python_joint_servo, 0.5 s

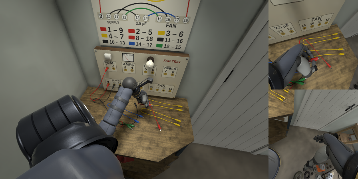R joints -9 4 -6 139 0 -101 1, 361 -193 160, -14 -6 -99, 98 10 -14, 96, tips 15 -12 123, 21 106 124, 4 106 125, -13 107 122, -28 104 102. L joints 3 13 25 108 29 -95 39, 458 339 123, 1 -63 -78, -70 -56 45, 2, tips 18 -34 106, 18 -58 108, 7 -44 64, -10 -42 57, -21 -41 52. Torso joints 815. Base. Head 49 46. Camera 103 61 728, 46 53 -72, 76 -65 0
right.servo_j([-0.163, 0.067, -0.107, 2.426, 0.000, -1.754, 0.010])
right.gripper.move(0.096)
right.move_thumb(0.015, -0.012, 0.123)
right.move_index(0.021, 0.106, 0.124)
right.move_middle(0.004, 0.106, 0.125)
right.move_ring(-0.013, 0.107, 0.122)
right.move_little(-0.028, 0.104, 0.102)
left.servo_j([0.053, 0.223, 0.429, 1.889, 0.509, -1.652, 0.683])
left.gripper.move(0.002)
left.move_thumb(0.018, -0.034, 0.106)
left.move_index(0.018, -0.058, 0.108)
left.move_middle(0.007, -0.044, 0.064)
left.move_ring(-0.010, -0.042, 0.057)
left.move_little(-0.021, -0.041, 0.052)
torso.move(0.815)
base.move(0.000, 0.000, 0.000)
head.move(0.860, 0.799)

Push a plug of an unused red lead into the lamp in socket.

right.servo_j([-0.165, 0.067, -0.107, 2.424, 0.000, -1.751, 0.010])
left.servo_j([0.136, 0.230, 0.473, 1.942, 0.415, -1.819, 1.252])
left.gripper.move(0.000)
left.move_thumb(0.018, -0.038, 0.105)
left.move_index(0.019, -0.054, 0.106)
left.move_ring(-0.010, -0.043, 0.057)
torso.move(0.816)
head.move(0.857, 0.798)
